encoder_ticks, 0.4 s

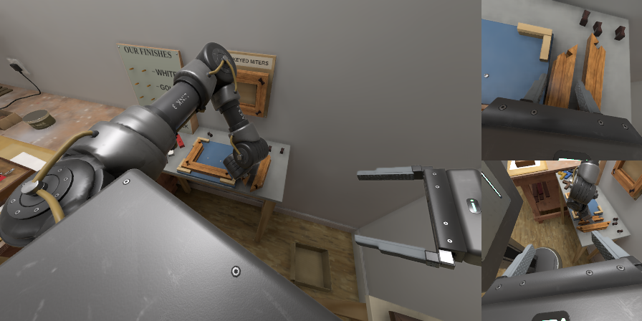R joints 128 49 -113 144 -20 15 -86, 326 -75 343, -8 79 -61, 97 20 14, 110. L joints 97 17 -139 127 -70 -54 37, 490 253 31, 60 14 -79, 23 -97 0, 56. Torso joints 779. Camera 113 43 609, 52 34 -78, 55 -83 0
3507,2608,760,3684,1824,2214,1067,110,3147,2236,465,3492,1255,1437,2474,56,779

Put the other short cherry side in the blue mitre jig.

3507,2609,760,3685,1824,2214,1067,110,3147,2232,464,3493,1251,1437,2482,16,779
